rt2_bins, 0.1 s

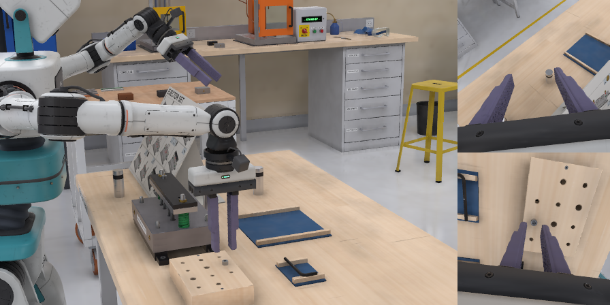R 487 -457 84, 0 0 -100, -99 -17 0, 25. L 556 192 322, 67 -37 -64, -48 -88 0, 72. Base. Camera 307 -1744 636, 14 95 -27, 99 -16 -3

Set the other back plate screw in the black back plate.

0 128 128 128 128 128 128 206 128 128 128 128 128 128 112 128 128 128
